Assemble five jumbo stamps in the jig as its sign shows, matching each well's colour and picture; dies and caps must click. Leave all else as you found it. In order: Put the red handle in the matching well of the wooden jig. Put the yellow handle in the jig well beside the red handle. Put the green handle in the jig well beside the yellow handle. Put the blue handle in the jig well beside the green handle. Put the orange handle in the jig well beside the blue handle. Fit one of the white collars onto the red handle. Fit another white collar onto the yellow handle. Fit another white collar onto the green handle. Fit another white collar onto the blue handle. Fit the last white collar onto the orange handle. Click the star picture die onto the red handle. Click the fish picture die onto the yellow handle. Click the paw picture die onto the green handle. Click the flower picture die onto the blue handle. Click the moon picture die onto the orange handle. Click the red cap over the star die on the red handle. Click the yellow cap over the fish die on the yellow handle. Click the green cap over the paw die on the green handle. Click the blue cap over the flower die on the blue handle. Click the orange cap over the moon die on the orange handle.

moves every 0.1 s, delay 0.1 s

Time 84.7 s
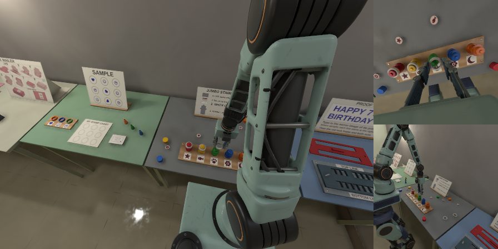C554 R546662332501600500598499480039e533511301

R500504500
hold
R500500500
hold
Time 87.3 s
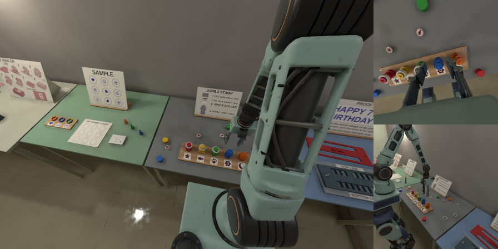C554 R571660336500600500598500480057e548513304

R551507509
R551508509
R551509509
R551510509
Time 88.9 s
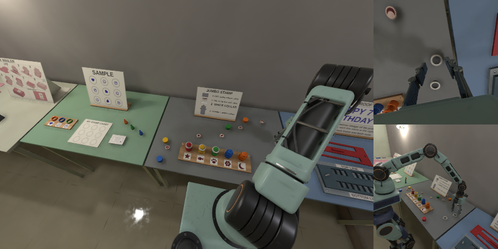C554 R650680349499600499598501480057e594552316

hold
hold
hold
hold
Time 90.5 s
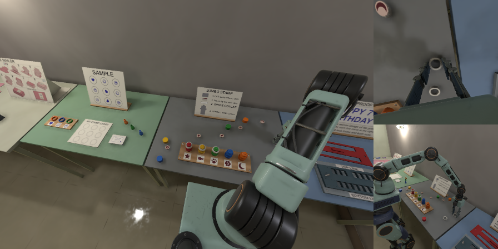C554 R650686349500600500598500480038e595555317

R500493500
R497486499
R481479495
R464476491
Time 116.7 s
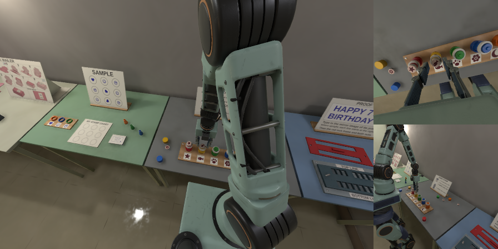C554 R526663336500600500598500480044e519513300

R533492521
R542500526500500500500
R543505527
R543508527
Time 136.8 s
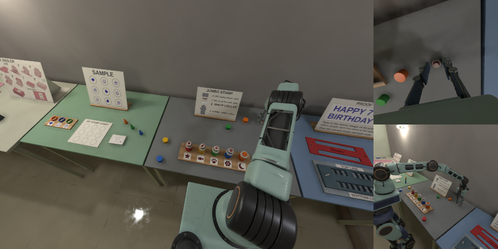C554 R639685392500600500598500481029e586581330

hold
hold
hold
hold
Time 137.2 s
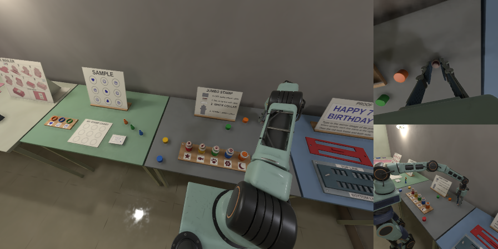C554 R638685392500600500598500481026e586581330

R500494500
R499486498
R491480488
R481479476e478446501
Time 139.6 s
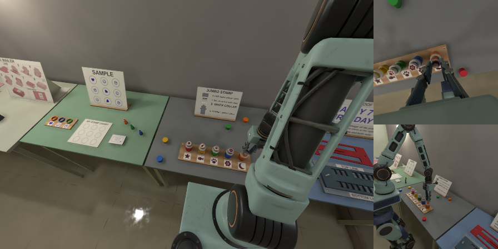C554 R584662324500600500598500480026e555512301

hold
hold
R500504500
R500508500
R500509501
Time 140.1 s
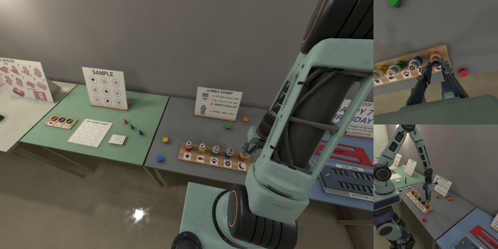C554 R584664324500600500598500481026e556513302

R500509501
R500510500
R500511500
R500514500
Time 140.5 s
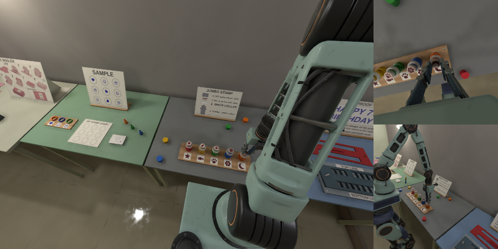C554 R584666325500600500598500480026e559515305

R500516500500500500500
R500511500
R499505500
R499499500
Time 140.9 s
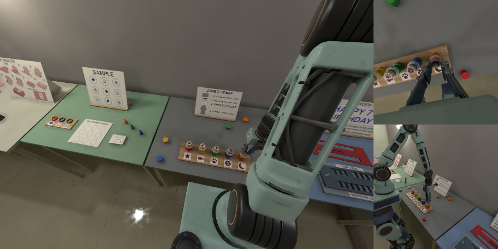C554 R584666324500600500598500480025e558515304

R500493499
R500492499
hold
hold
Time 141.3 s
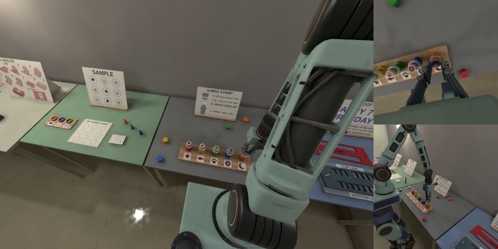C554 R584664324500600500598500480025e557513302

hold
hold
R500504501500500500506
R501507501500500500519
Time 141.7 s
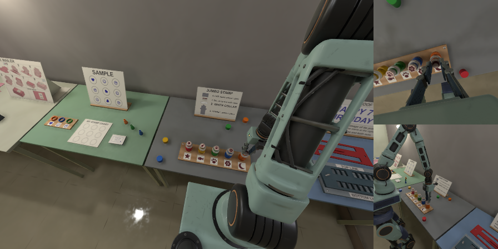C554 R584665324500600500598500480026e557514303

hold
R500501500
hold
hold
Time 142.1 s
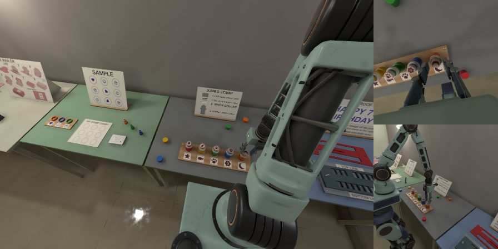C554 R584666324500600500598500480045e558514304

hold
R500492500
R502484497500500500508
R511486482
R521493466
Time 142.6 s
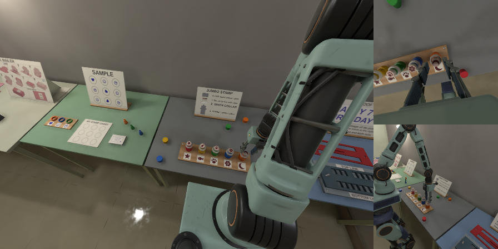C554 R585662323500600501598500481052e557511299

R526504458
R526514457
R526520457
R525523458
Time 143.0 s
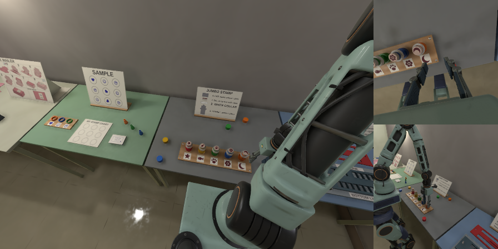C554 R596665305500600501598501480053e573512291

R521524466
R515524475
R508519487
R503511496
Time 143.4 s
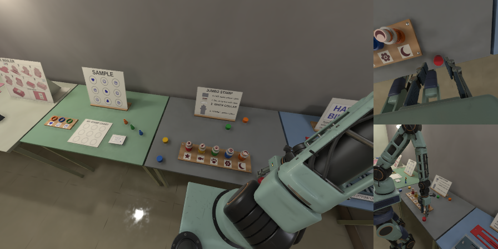C554 R603675292499600501598501480053e590519286

R500504500
hold
hold
hold
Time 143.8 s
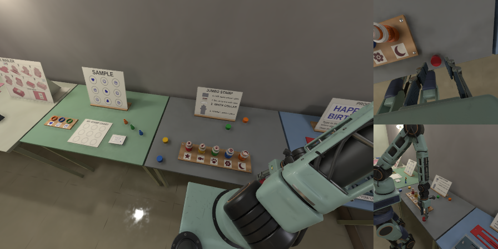C554 R604677291500600500598500480053e591520286

hold
R500510500
R500518499
R500516500
R500508500500500499460
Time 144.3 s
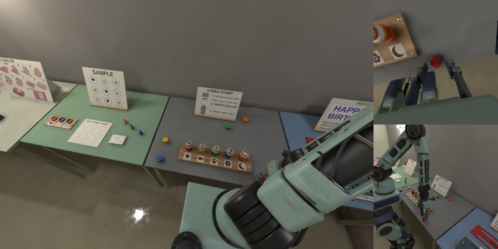C554 R603682291499600500598501480053e596525287

R500504500500500499460
R500502500500500500460
R500501500500500500460
R500500500
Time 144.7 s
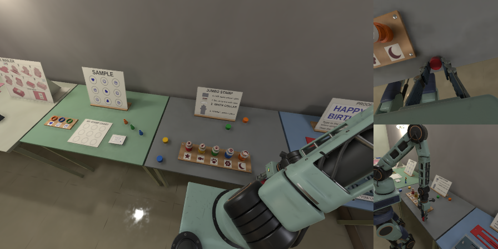C554 R604683291500600500598500480035e597526287

hold
hold
hold
hold
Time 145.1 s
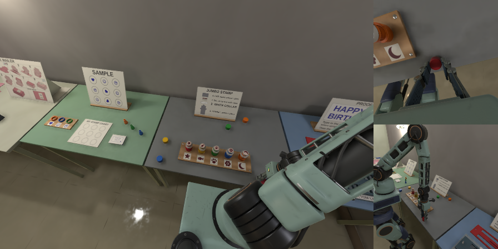C554 R604683291500600500598500480034e597526287

R500493500
R499485502
R492473509
R485465518
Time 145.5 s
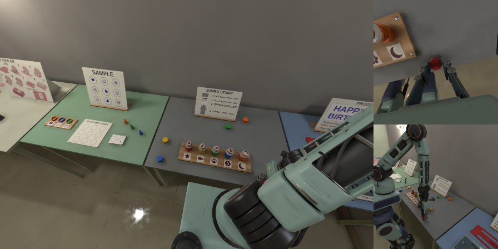C554 R603679292500600500598500480034e590520287

R476467527
R469475531
R465481533
R462484532e452491513
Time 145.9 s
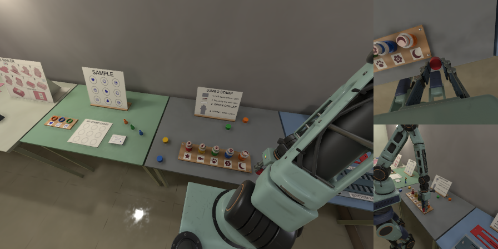C554 R592666304501600500598499480034e567511294

R459487528e455492509
R456489526e459493503
R454490523e461494499
R453491521e463495496
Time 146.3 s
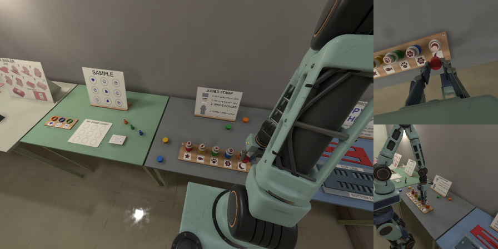C554 R574660316501600500598499480034e547508296

R452492517e466496493
R451492514e468496491
R449492510e469496488
R449494507e471497488
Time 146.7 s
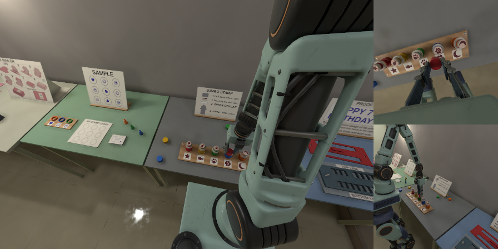C554 R553657323501600500598499480034e532506292

R450495508e473499489
R450495511e474501491
R452497516500500502500e475504496
R453499521
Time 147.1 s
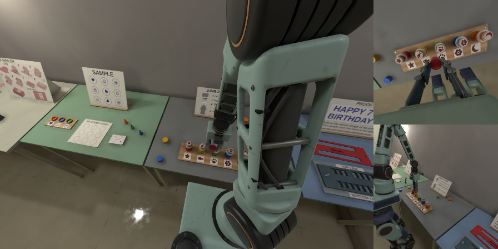C554 R532654327501600500598499480034e519507289

R454501523
R455503522
R461509518
R471513514
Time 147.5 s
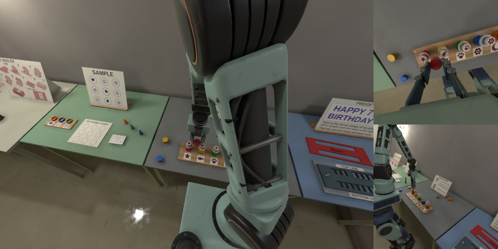C554 R512655337501600500598499480034e508512291

R484512508
R495508503
hold
R501501500
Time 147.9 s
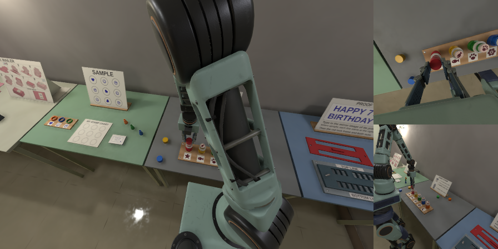C554 R506660340500600500598500480034e505515294

hold
hold
hold
R500504500
R500507499
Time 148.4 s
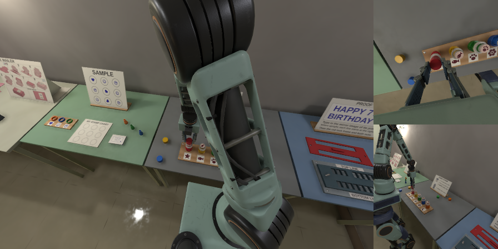C554 R506660340500600500598500480034e505515295

R500510499
R500511499
R500512500
R500513501
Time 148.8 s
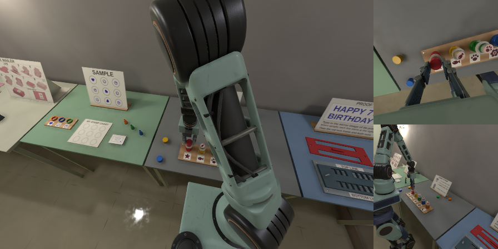C554 R506665339500600500598500480034e505518298

R500512500
R500511500
R500514500
R500516500
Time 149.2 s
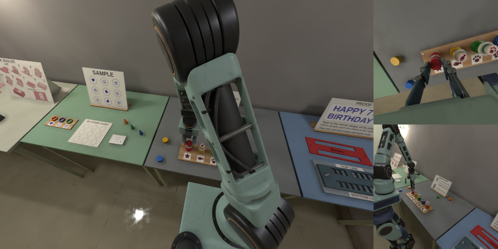C554 R506667340500600500598500480034e504519301

R500512500
R500506500
R500500500
R500494500
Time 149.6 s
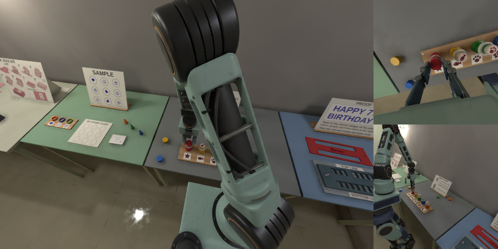C554 R506667340500600500598500480034e505518300

R500493500
hold
hold
hold
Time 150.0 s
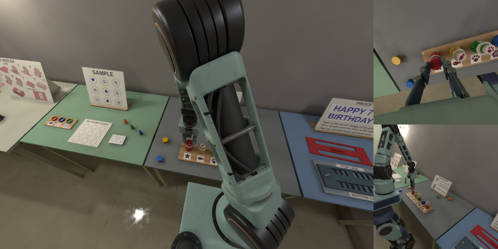C554 R506665340500600500598500480034e505517298

hold
R499504499500500500505
R499507499500500500518
R500505500
hold
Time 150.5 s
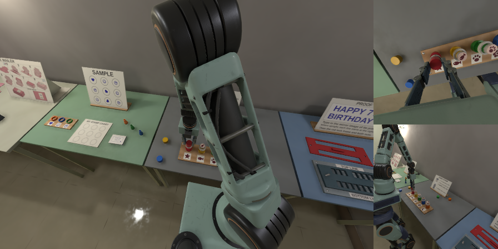C554 R506667339500600500598500480046e505518300

hold
hold
R500501500
hold
R500500500
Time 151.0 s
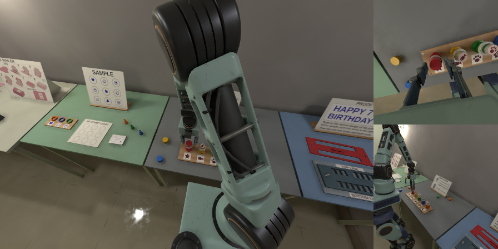C554 R506667339500600500598500480053e505519300

hold
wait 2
R500492500
R498482501
R486477505
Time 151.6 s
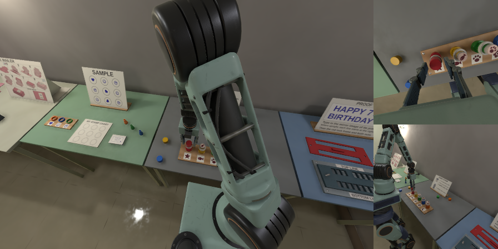C554 R506665339500600500598500480052e505516297

R472478510
R462490514e477507490
R458503516
R456513517
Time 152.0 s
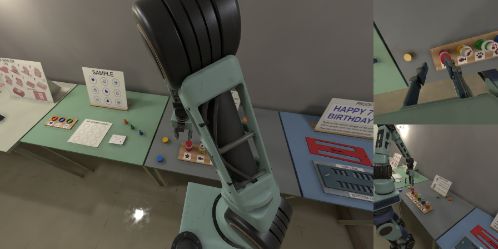C554 R493658344500600500598500480052e497518293

R457517516
R460522515
R463526514
R471528511
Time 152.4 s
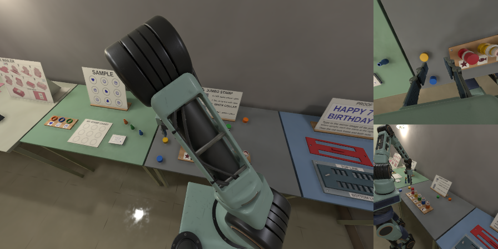C554 R475666352501600500598499480052e486531297

R481527507
R492520503
R498512501
hold
